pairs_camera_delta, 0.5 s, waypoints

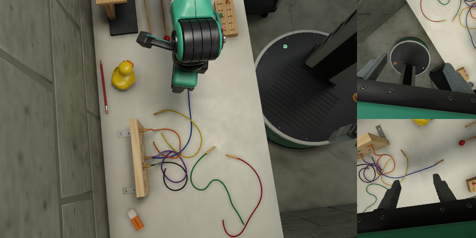R 0 -105 755, -15 15 98, 9 -98 16, 63. L 316 68 535, 1 17 99, -79 -61 11, 110. Camera 964, -1 -17 -99

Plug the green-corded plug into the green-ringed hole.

R: position x=+30 y=+61 z=+32 rotation rx=+2.9 ry=+0.6 rz=+39.4 grip=-16 | L: position x=+0 y=+0 z=+0 rotation rx=+0.0 ry=-0.1 rz=+0.0
